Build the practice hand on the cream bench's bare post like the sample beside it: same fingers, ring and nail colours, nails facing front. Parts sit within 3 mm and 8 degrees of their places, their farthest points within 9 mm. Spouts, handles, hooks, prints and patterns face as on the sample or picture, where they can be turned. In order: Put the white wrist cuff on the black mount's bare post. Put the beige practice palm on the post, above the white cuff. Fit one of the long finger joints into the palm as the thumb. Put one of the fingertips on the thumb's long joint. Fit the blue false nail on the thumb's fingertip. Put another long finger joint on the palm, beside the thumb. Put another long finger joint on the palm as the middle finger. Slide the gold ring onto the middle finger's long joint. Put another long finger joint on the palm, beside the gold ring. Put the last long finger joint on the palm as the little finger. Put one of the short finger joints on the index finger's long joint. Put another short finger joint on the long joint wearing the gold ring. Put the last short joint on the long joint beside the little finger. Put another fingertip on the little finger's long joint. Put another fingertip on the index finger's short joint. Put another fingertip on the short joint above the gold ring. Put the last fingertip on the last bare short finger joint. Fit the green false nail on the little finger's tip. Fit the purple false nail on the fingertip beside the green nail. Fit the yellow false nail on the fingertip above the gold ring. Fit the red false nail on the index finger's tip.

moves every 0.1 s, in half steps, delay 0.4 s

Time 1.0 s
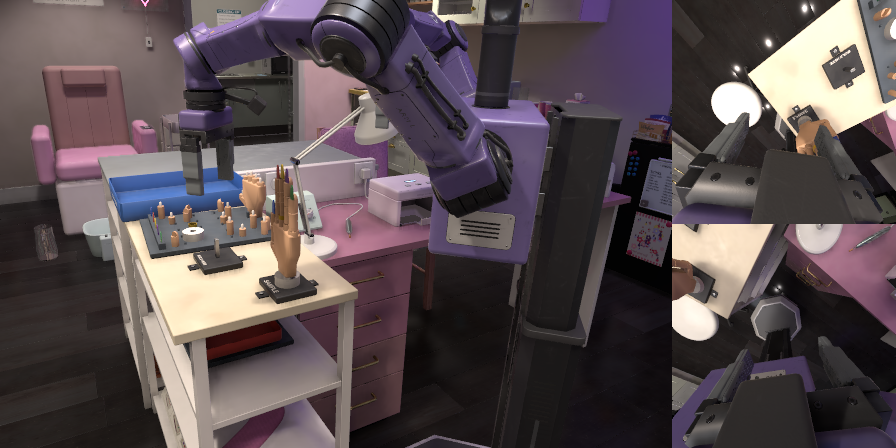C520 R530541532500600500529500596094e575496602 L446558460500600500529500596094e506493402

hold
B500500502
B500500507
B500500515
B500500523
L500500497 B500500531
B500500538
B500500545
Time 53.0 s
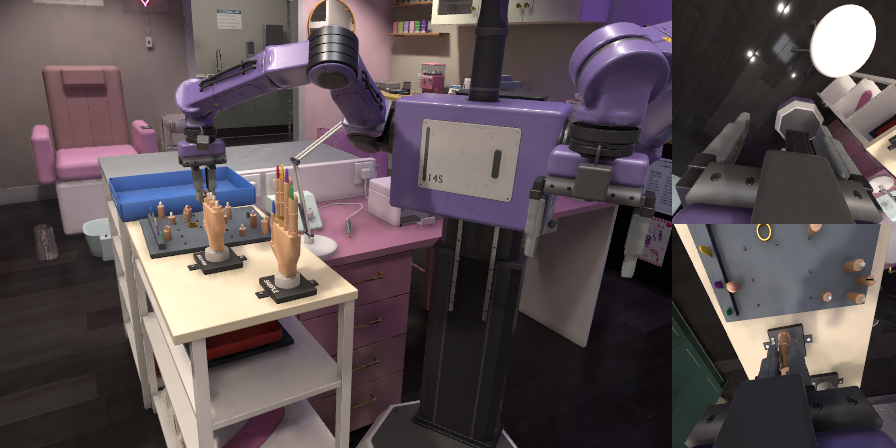C520 R428584520502600495588500547016e499504486 L573558386500600500414500551094e644493430

R499540499
R499542499
hold
hold
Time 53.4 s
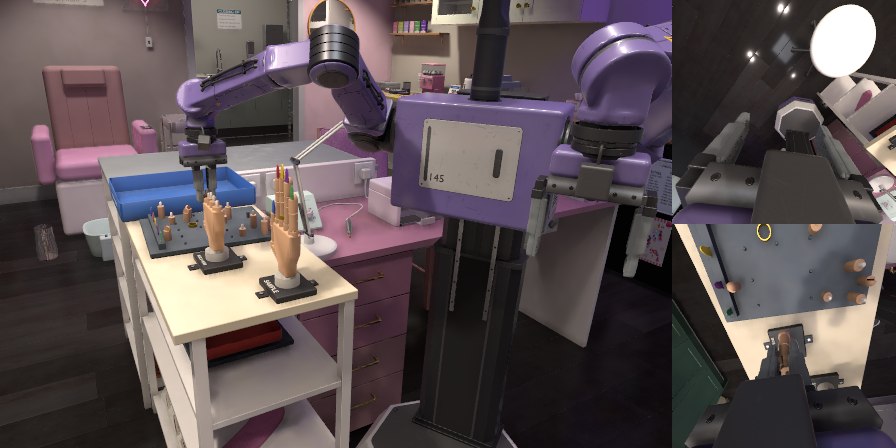C520 R428584520501600495588501547016e498504486 L573558386500600500414500551094e644493430

R497538500
R497530500e493516493
R497520500
R499508499
R499500499
R499498499
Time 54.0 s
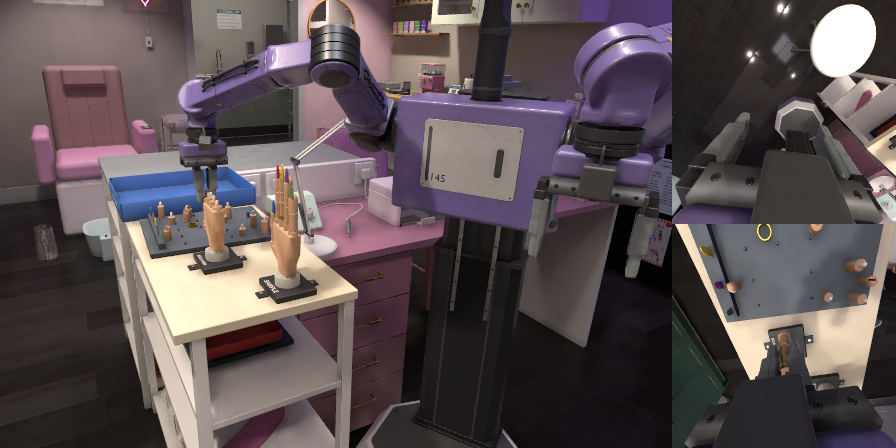C520 R428584520501600495588502547016e498504486 L574558386500600500414500551094e644493430

hold
hold
hold
R499498501500500500511
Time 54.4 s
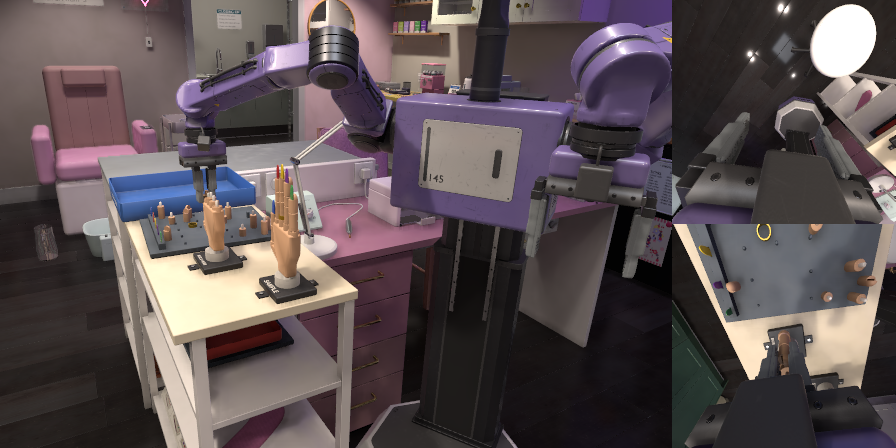C520 R428584520502600495588500547016e498505486 L573558386500600500414500551094e644493430

hold
R500500500
hold
R500492500
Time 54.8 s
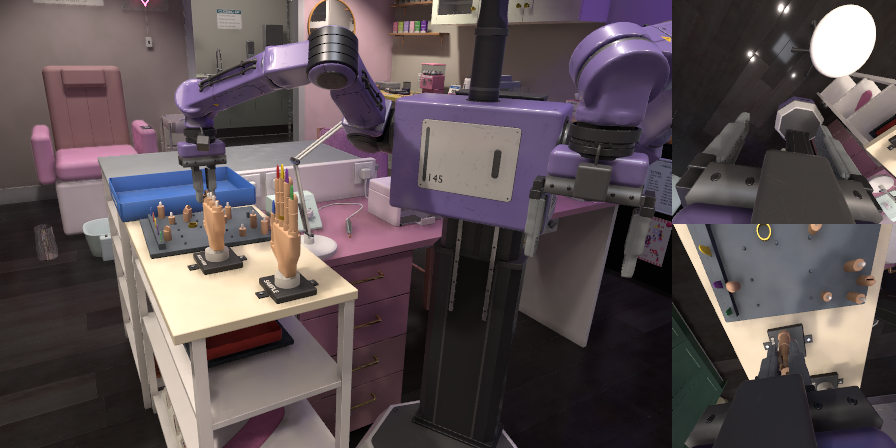C520 R428584520503600495588500547021e498504486 L573558386500600500414500551094e644493430

R500478500
R495462506
R485450514e495484514
R465458530e471490520
R444482551501502501500e439502529
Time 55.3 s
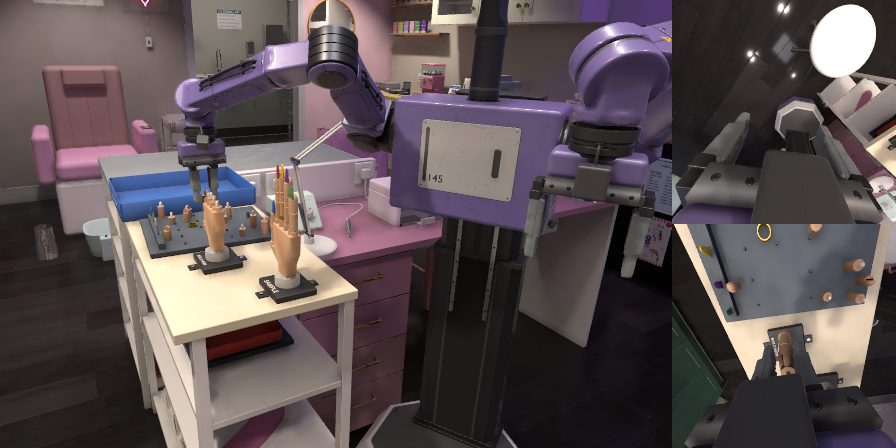C520 R428583520503600496588500547027e498504486 L573558386500600500414500551094e644493430

R422512570e413516538
R408534582504504501500
R402546587
R399550590503504503500e393542563
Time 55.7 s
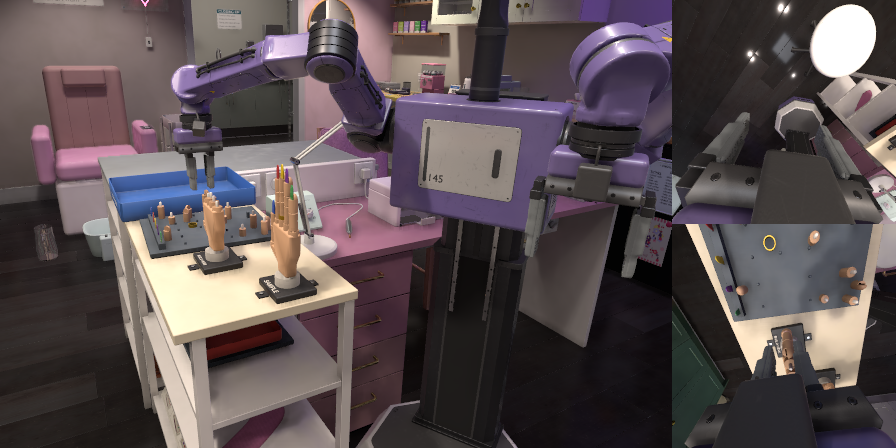C520 R425576522502600495588500547027e498502488 L573558386500600500414500551094e644493430

R399550590503504503487e395550570
R400550591e402554577
R398552591504504504500e409558585
R398552591e415562593
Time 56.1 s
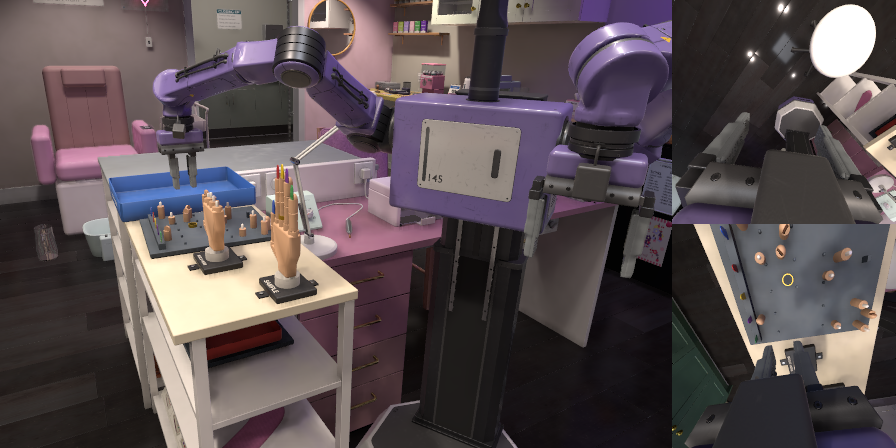C520 R411581534503600497589499546027e483505495 L572558386500600500414500551094e644493430

R404552586e425564596
R415552577502502504500e436566593
R433548561502502504500
R454540540
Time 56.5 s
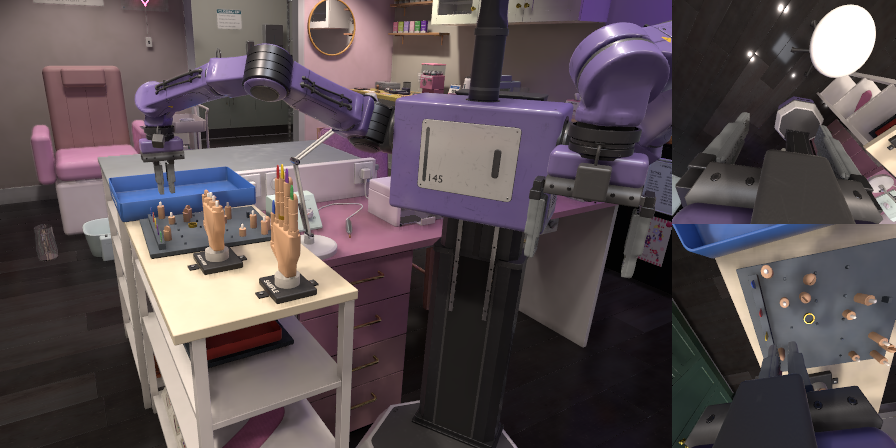C520 R395589548502600499590499544014e467513507 L573558386500600500414500551094e644493430

R473528521
hold
hold
hold
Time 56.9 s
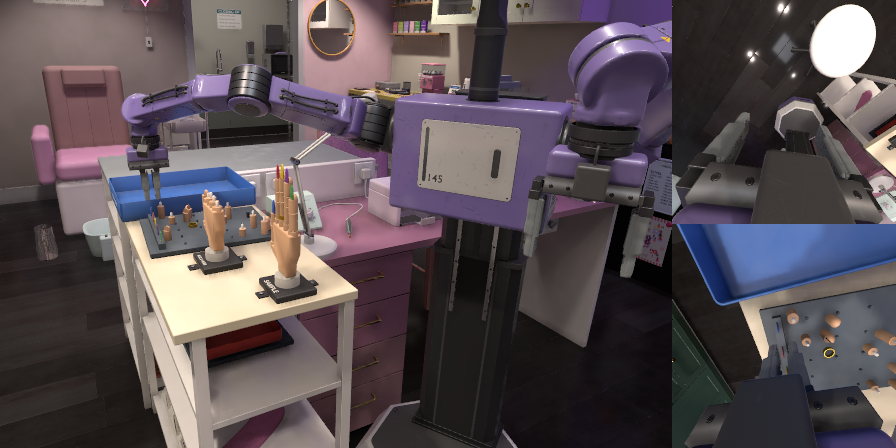C520 R382597560501600500590499543014e456523522 L572558386500600500414500551094e644493430

hold
R503508500
R503514500500502500500
R503526500
R501534499
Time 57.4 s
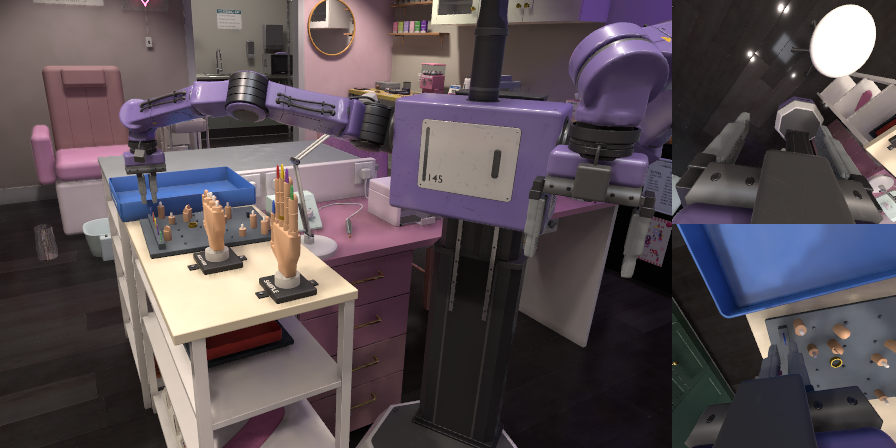C520 R380599562500600500590500543014e453526526 L573558386500600500414500551094e644493430

R500532500
R500524500
R500514500
hold
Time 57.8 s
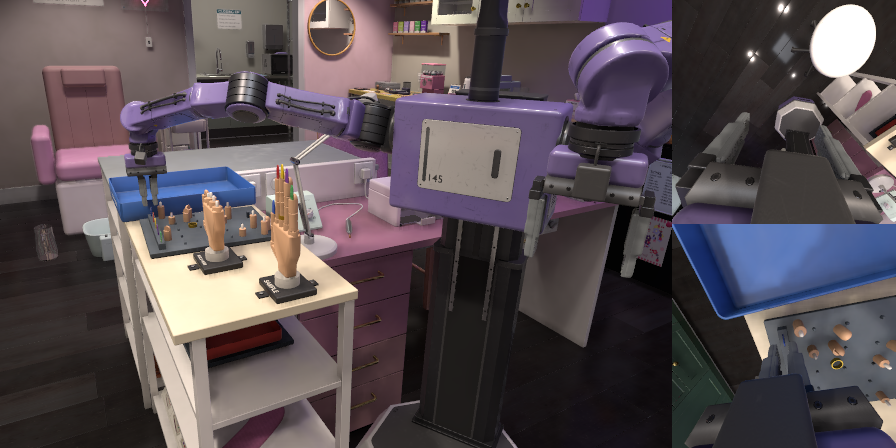C520 R380601562500600500591500542014e453527526 L573558386500600500414500551094e644493430

hold
hold
R500500500500500500496
hold
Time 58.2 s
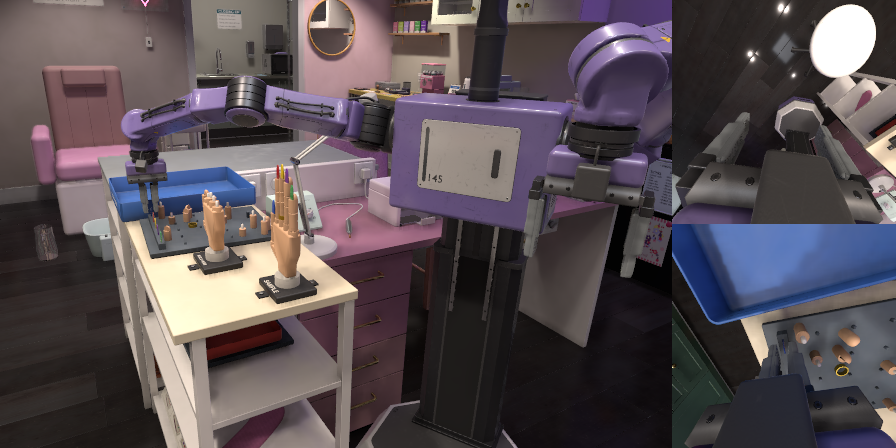C520 R380606562500600500591500542014e453529526 L572558386500600500414500551094e644493430

R500500500500500500497
hold
R500500500500500500497
hold
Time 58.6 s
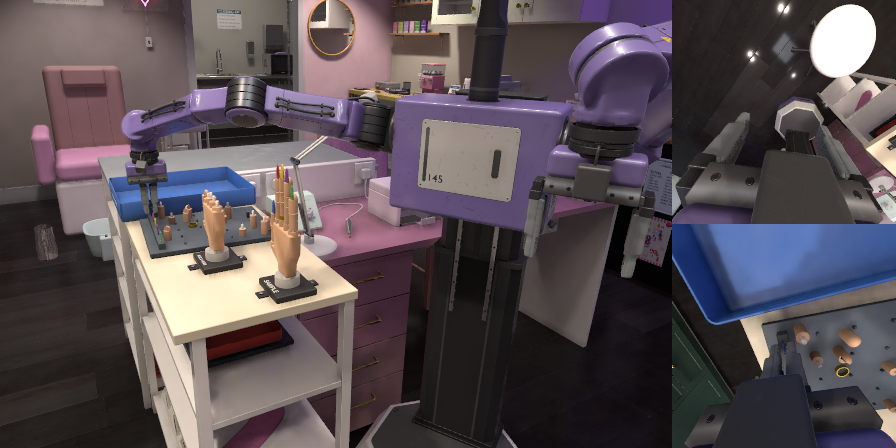C520 R380606562500600500591500542010e453529526 L573558386500600500414500551094e644493430

R500496500
R500488500
R500470500
R501446499
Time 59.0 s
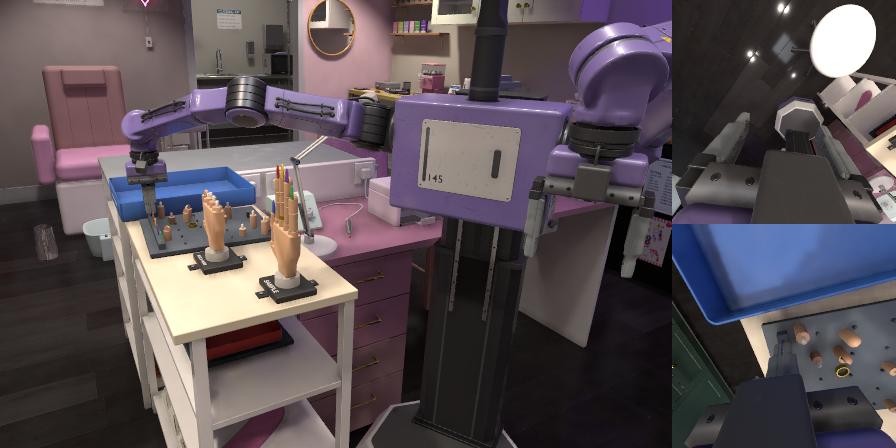C520 R380606562500600500591500542001e453529526 L573558386500600500414500551094e644493430

R512424489e516456482
R528410474e528442463
R551408454499498499500e543434437
R574418435
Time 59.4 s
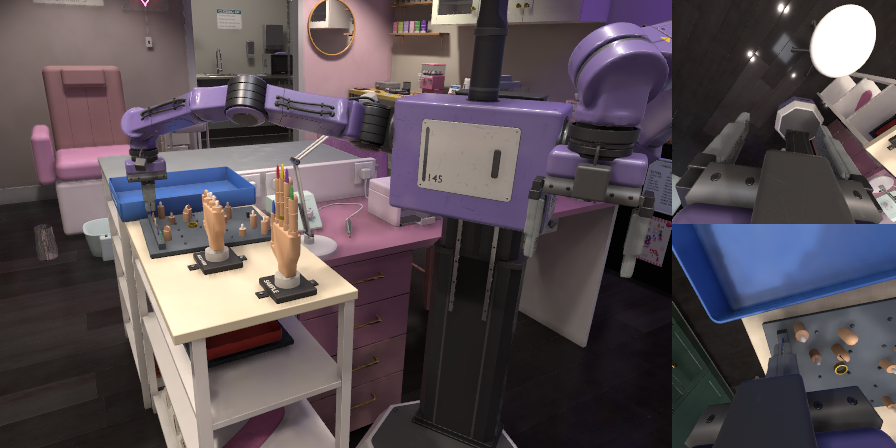C520 R380603562500600500591500542001e453528526 L572558386500600500414500551094e644493430

R592430418497496497500
R601438408e588434401
R606442405497496497500e598440405
R608444403497496497500e604446413
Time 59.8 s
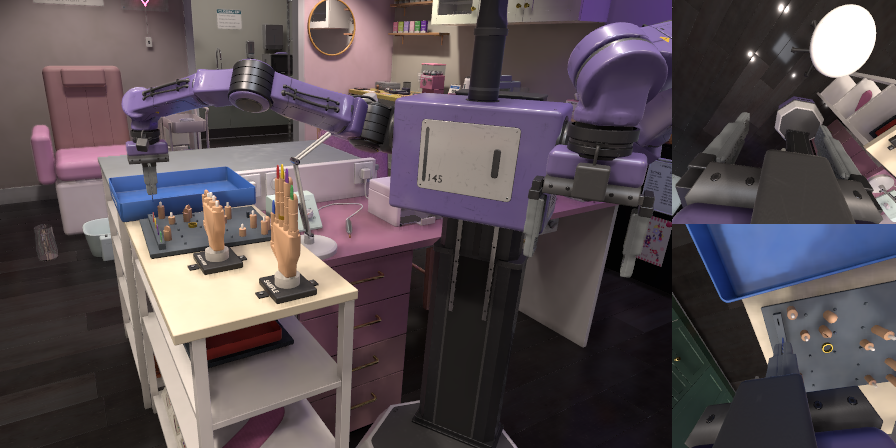C520 R385590558500600500590500543001e457520521 L572558386500600500414500551094e643493430

R609444404497496497500e610450421
R609444404496496496500e615456431
R608446406e617462441
R604450408496496496500e617468449
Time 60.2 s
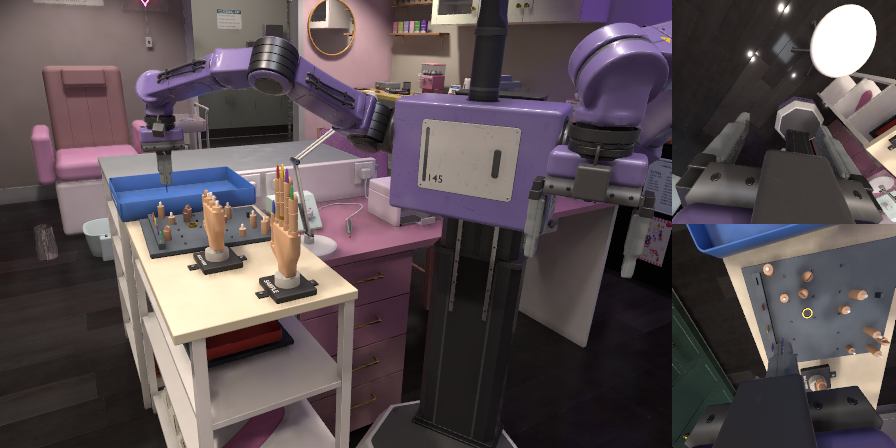C520 R400580544500600498590501544001e469509506 L573558386500600500414500551094e643493430

R590462420
R570480436
R547498459
R526510477
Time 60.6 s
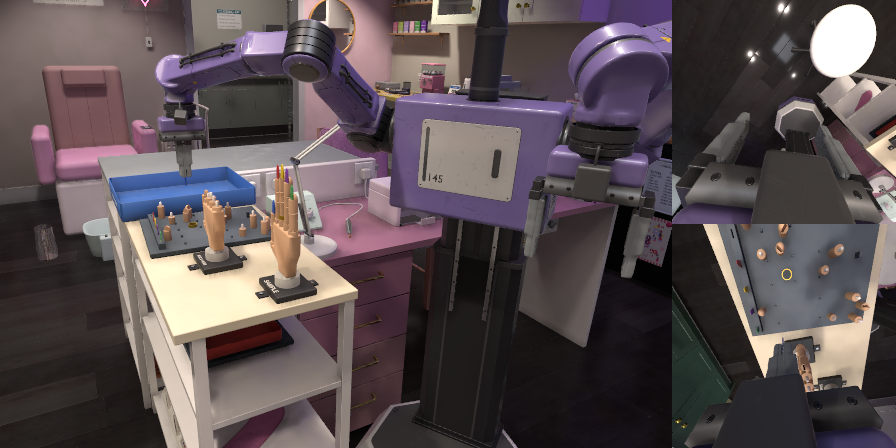C520 R417571529501600496589501546001e487502494 L573558386500600500414500551094e643493430

R511514491
hold
hold
hold
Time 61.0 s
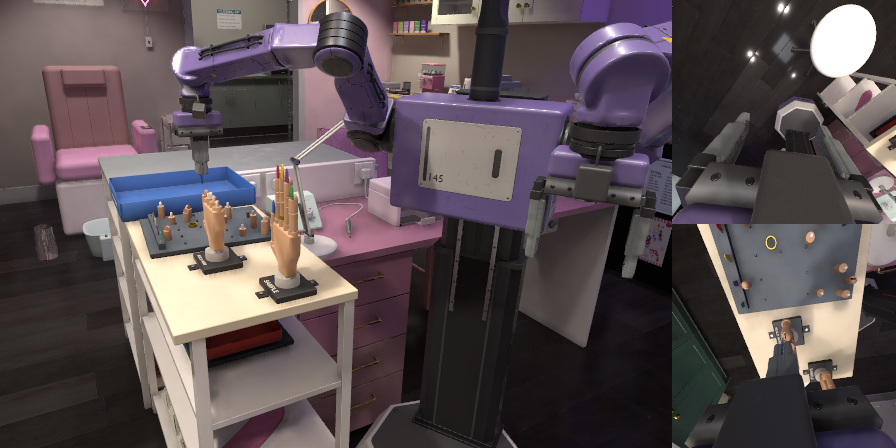C520 R427568519502600495588501547001e502499489 L573558386500600500414500551094e643493430

hold
hold
R500504500
R500510500
R500514500499500499500
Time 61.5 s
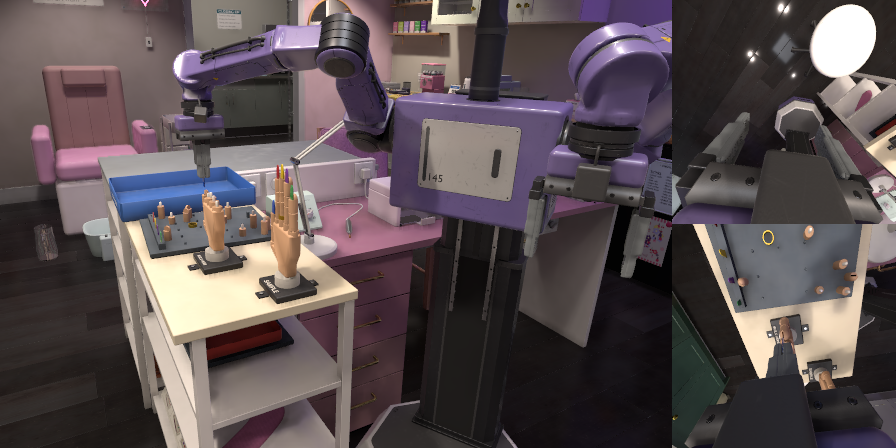C520 R428569518502600495588500547001e503499488 L573558386500600500414500551094e644493430

R500516500
R500516500
R500516500
R500514500
R500514500e495512493
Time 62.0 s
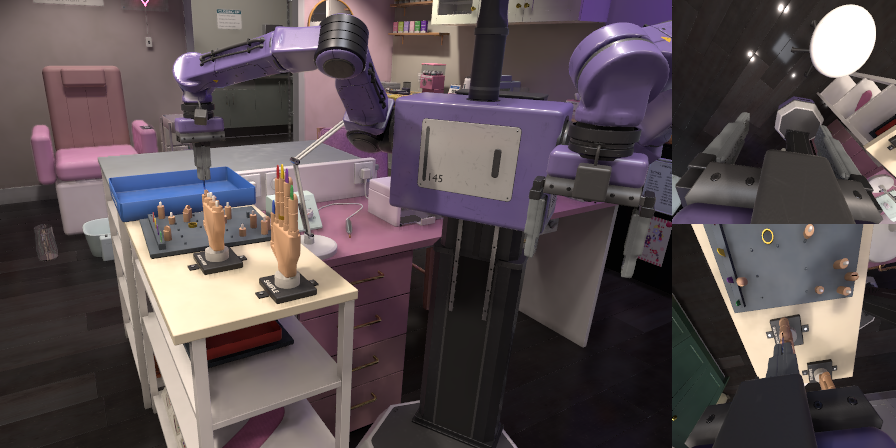C520 R428571518503600495588500547001e503500488 L573558386500600500414500551094e644493430

R500514500
R500516500
R501516499501500501500
R501514499
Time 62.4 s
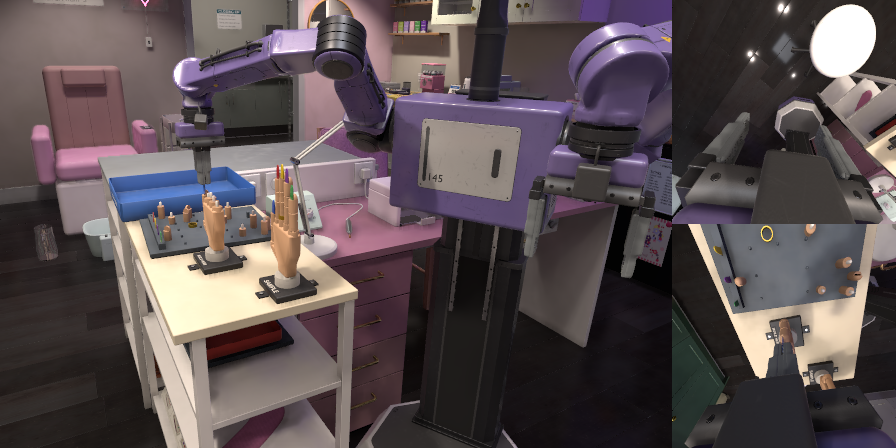C520 R428573518503600495588500547001e502500488 L573558386500600500414500551094e644493430

R501512499501498501500
hold
hold
hold
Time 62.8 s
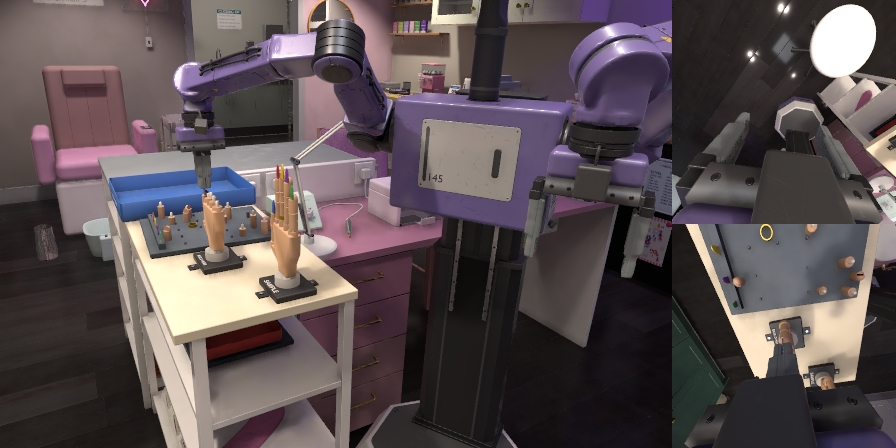C520 R428575518503600495588500547001e501502487 L573558386500600500414500551094e644493430

hold
hold
hold
hold
R501502499500500500529
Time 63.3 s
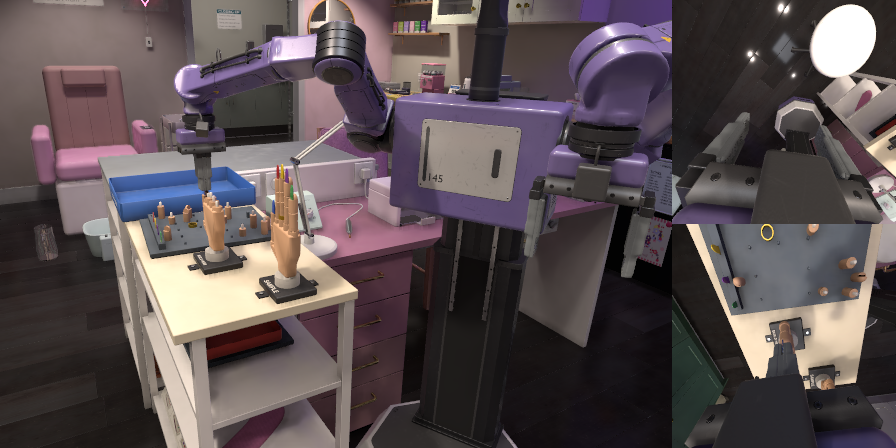C520 R428576518502600496588500548001e502503486 L573558386500600500414500551094e644493430

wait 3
R500496500
R500486503
R499474507
R500462527
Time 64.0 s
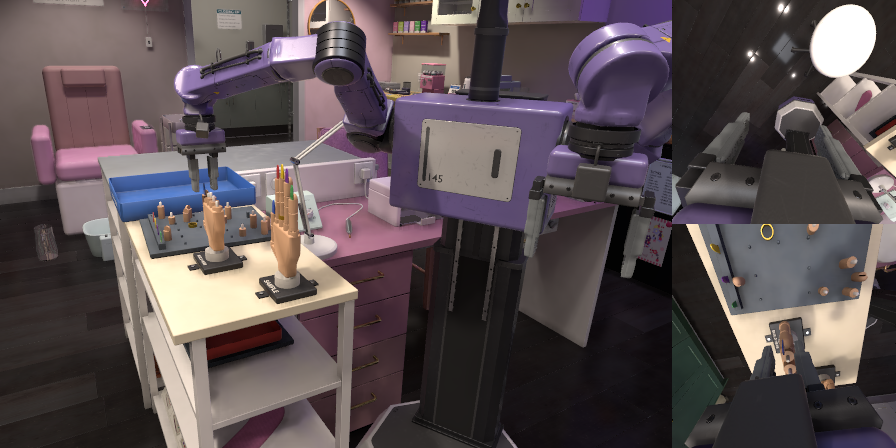C520 R428577518502600496588500548030e502503486 L573558386500600500414500551094e644493430

R502458552
R502476585503500500500e473488521
R503502607e456498522
R503534620503500500500e440510522
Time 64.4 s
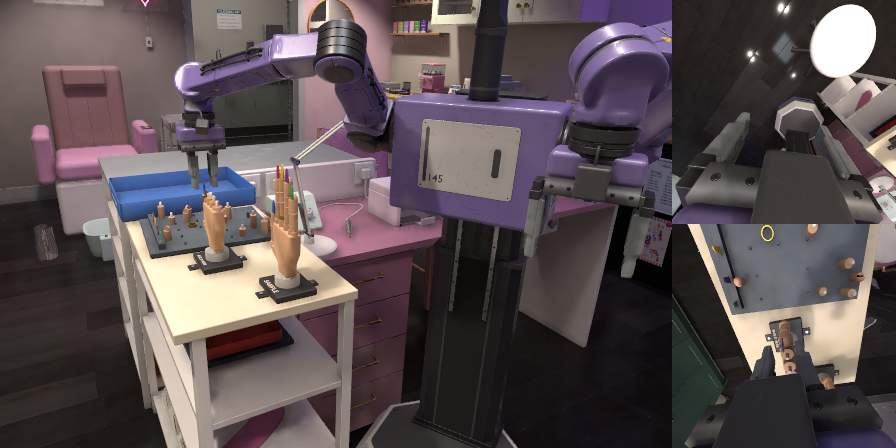C520 R428574518502600496588500548030e502502487 L573558386500600500414500551094e644493430

R501554622e431516524
R501568622503500503500e422522527
R501574622e420524533
R503576623506500502500e416530540
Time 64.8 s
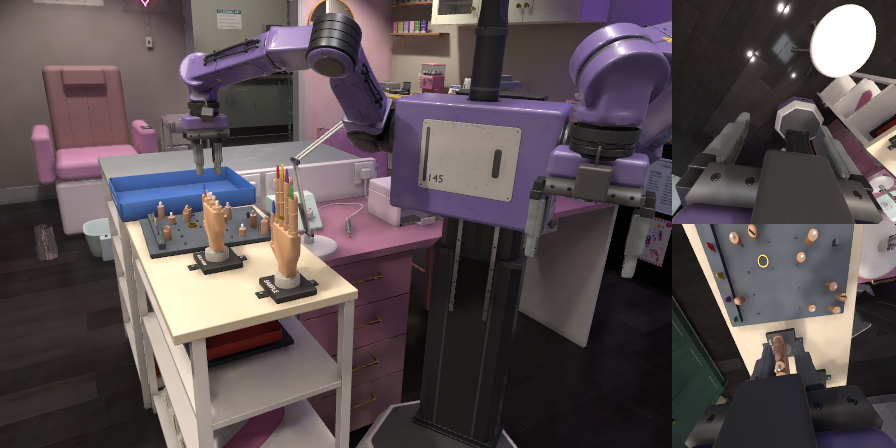C520 R429571531502600496588500548030e499499490 L573558386500600500414500551094e644493430

R503578620e415534547
R504576610e422534548
R503572593504500501500e431534548
R502558566e450528536
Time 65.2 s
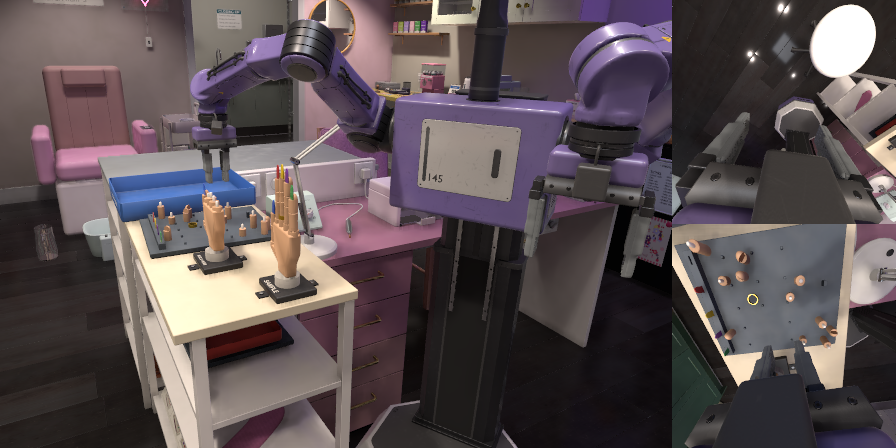C520 R429582550501600497588500548030e487502495 L573558386500600500414500551094e644493430

R501544541
R501526520
hold
hold
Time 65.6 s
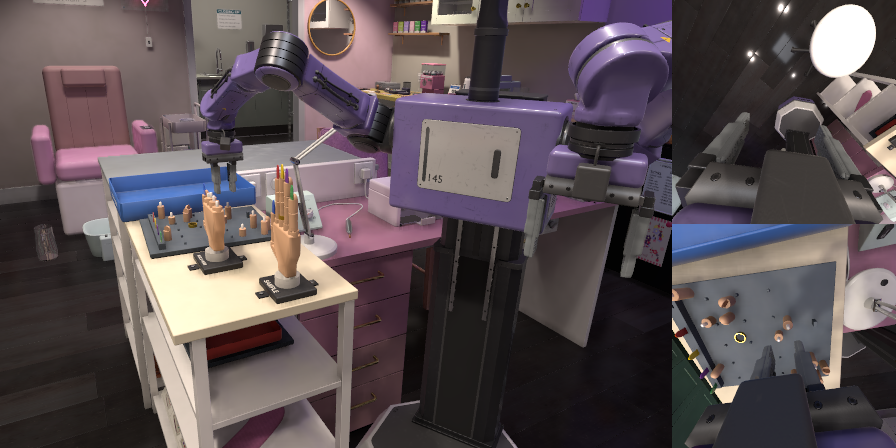C520 R429593567501600499588500548030e474507502 L572558386500600500414500551094e644493430

hold
hold
R500510500500502503500
R500520500
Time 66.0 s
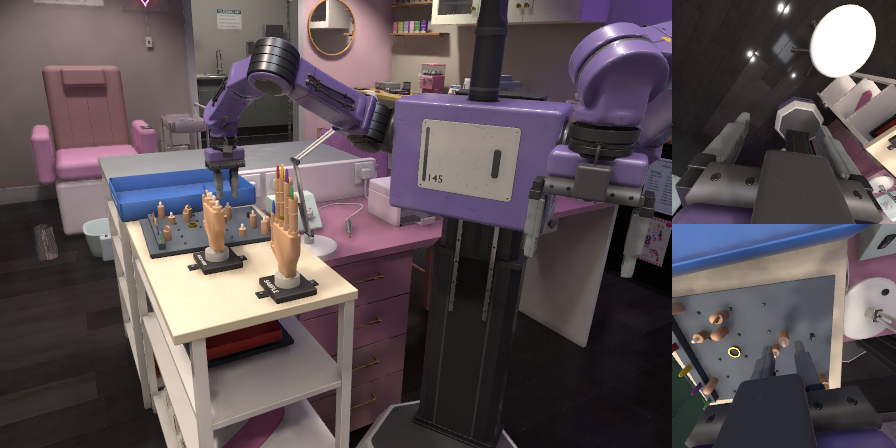C520 R429598571501600500588500548030e470510505 L573558386500600500414500551094e644493430

R501540501
R501552501
R500552503e482524505
R500540500e486520504
R500524500e492516500
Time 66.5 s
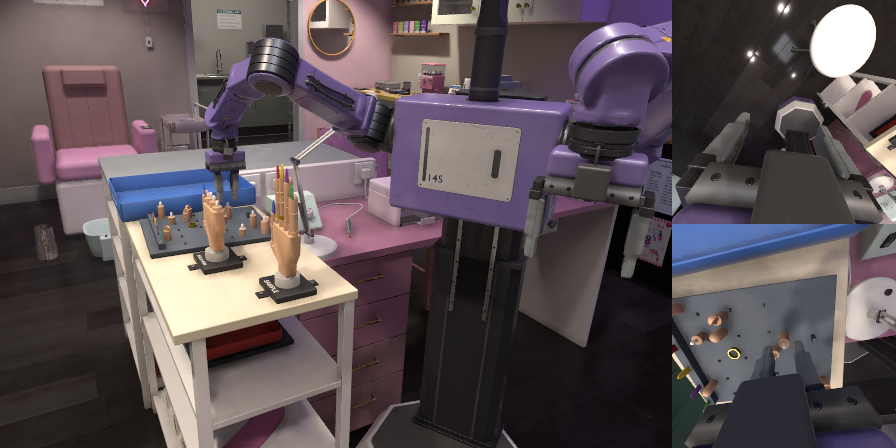C520 R429600571499600500588501547030e470510505 L573558386500600500414500551094e644493430

hold
hold
hold
R500500500500500500470
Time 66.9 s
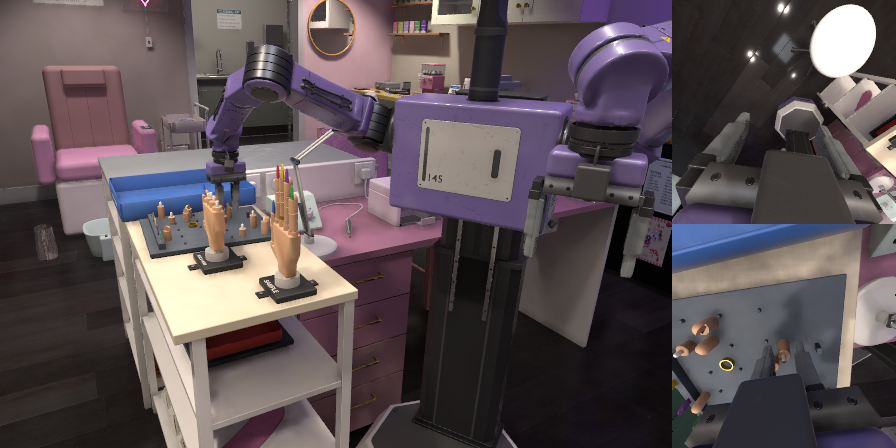C520 R429607571500600500588501547030e467513506 L572558386500600500414500551094e644493430

hold
hold
hold
hold
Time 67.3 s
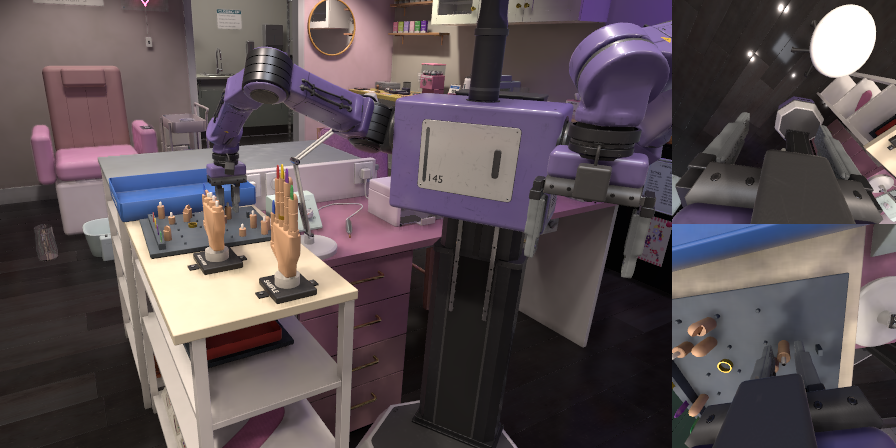C520 R429608571499600500588501547024e467514506 L573558386500600500414500551094e644493430

Re503472521
Re505446542
Re511426563
Re514424571
Re517428577
Re519434581
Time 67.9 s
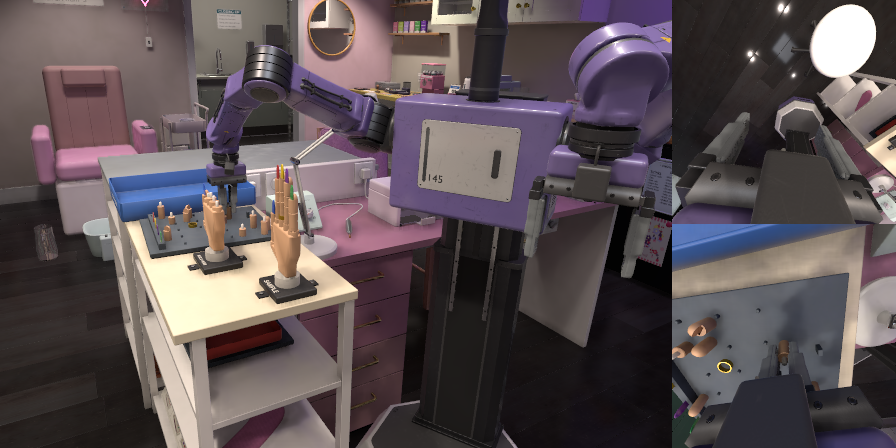C520 R429608571499600500588501547016e467513507 L573558386500600500414500551094e644493430

Re519442581
R499492499e519454563
R499482499
R499458489
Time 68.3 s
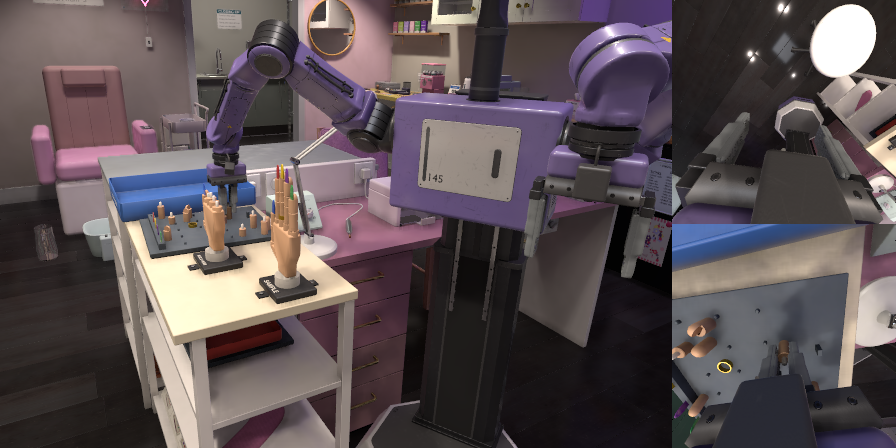C520 R429608571499600500588501547016e468502517 L573558386500600500414500551094e644493430

R501434472
R502414443
R505402416
R505400398
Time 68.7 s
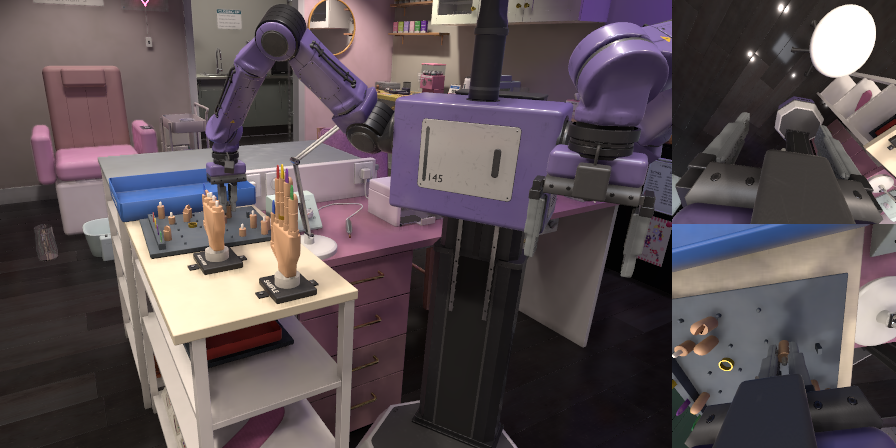C520 R429607571499600500588501547016e471494528 L573558386500600500414500551094e644493430

R505400386
R506400382
R506400379e594486439
R506404376e589492448
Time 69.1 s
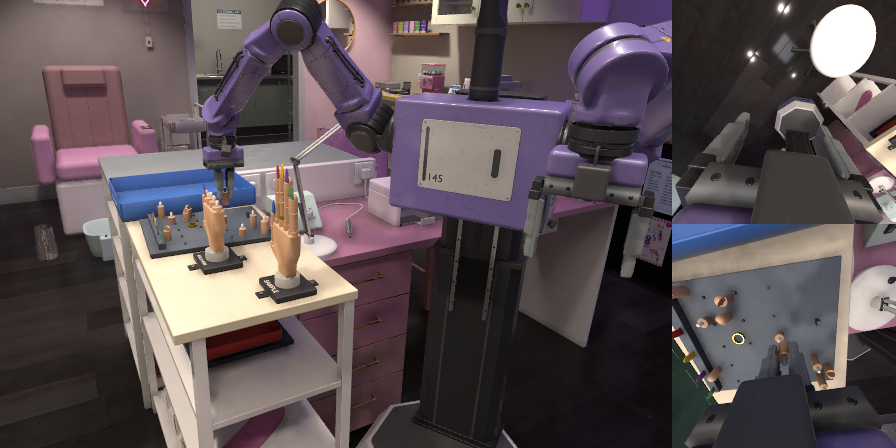C520 R429593562499600500588501547016e480488521 L573558386500600500414500551094e643493430

R505408374e582496456
R505426371e571496472
R506448369
R505478384
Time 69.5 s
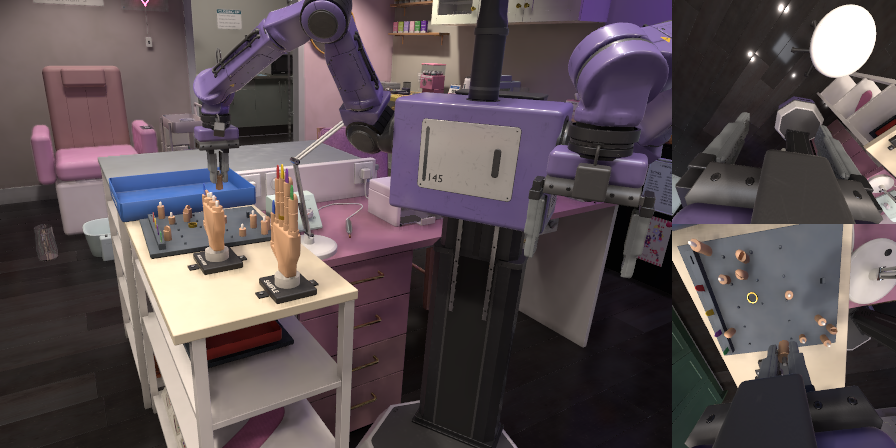C520 R430578544499600500588501547016e495484511 L573558386500600500414500551094e643493430

R503500406
R502516438
R501520466
R501516487
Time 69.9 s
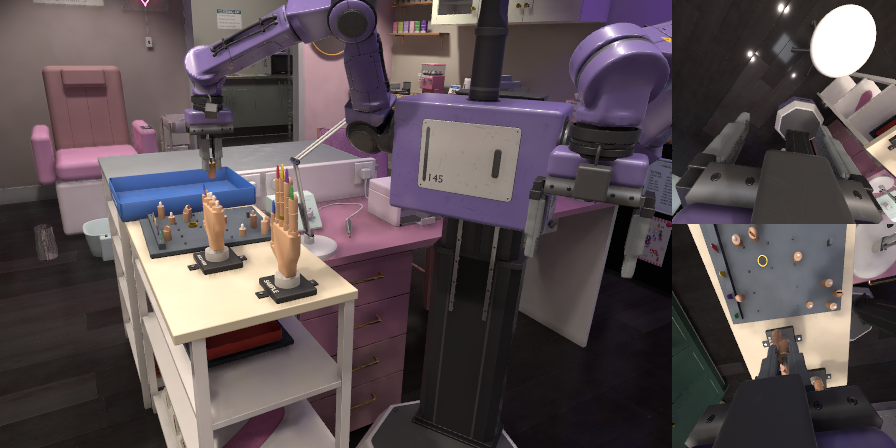C520 R431566524499600501588501547016e507484505 L573558386500600500414500551094e644493430

hold
hold
hold
R500508500
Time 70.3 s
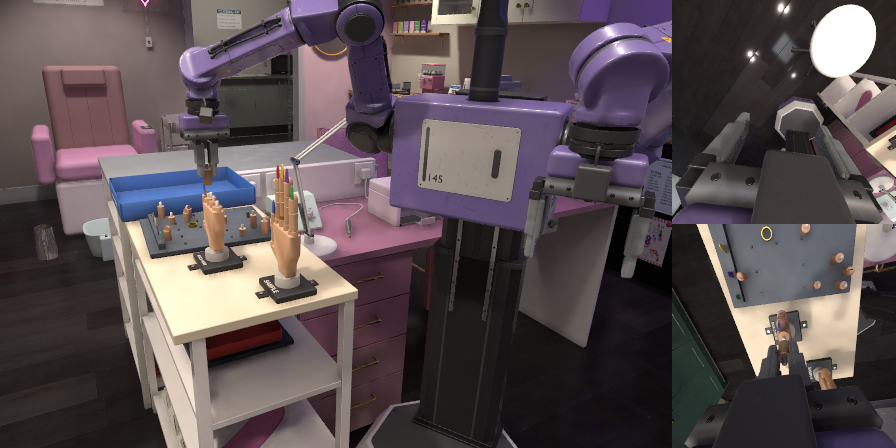C520 R431568514499600500588501547016e510485502 L573558386500600500414500551094e644493430

R499518501
R499526501
R499528501
R500528497
R501528496
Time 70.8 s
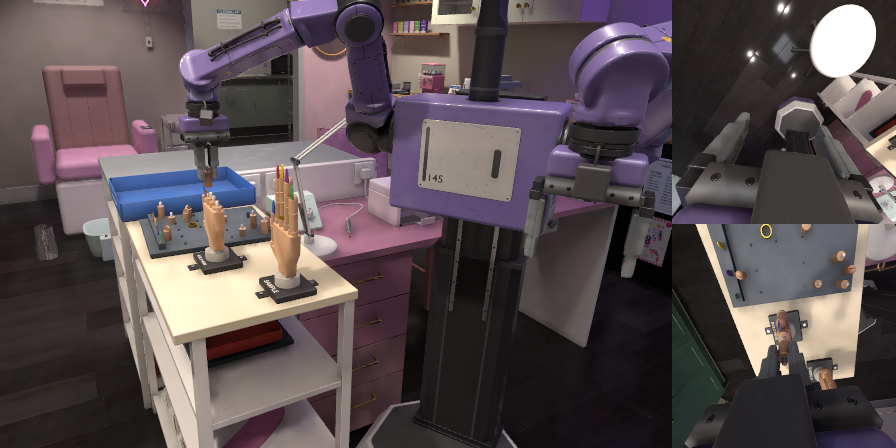C520 R431569514499600500588501547016e510485501 L573558386500600500414500551094e644493430

R505530494
R505538491500500497500
R505542491
R502544491
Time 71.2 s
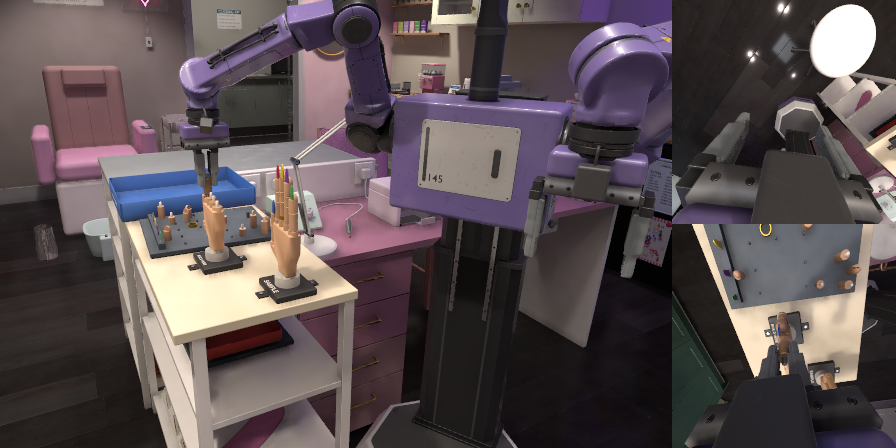C520 R431573514499600500588501547016e508486501 L573558386500600500414500551094e644493430

hold
hold
R501526496
R501516496
